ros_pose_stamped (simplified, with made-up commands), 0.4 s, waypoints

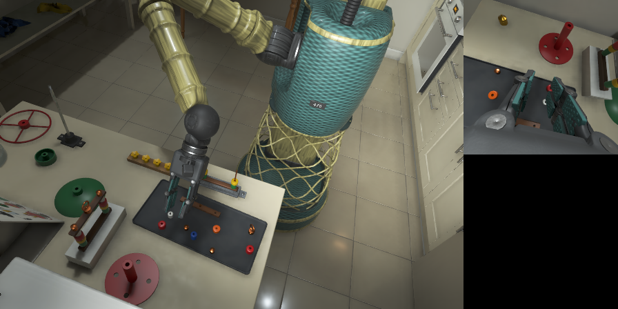R 797 -308 109, 58 -4 -82, -7 -100 -1, 34. Base. Camera 1188 -121 818, -65 -11 -75, -29 95 11
pose: {position: {x: 0.7969, y: -0.3076, z: 0.1089}, orientation: {x: 0.952, y: -0.036, z: 0.304, w: 0.009}}
gripper: {position: 0.0337}
base: {forward: 0.0000, left: 0.0000, turn_left: 0.000}

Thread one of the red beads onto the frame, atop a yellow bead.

pose: {position: {x: 0.8282, y: -0.3487, z: 0.0754}, orientation: {x: 0.950, y: -0.047, z: 0.309, w: 0.013}}
base: {forward: -0.0002, left: 0.0000, turn_left: 0.000}
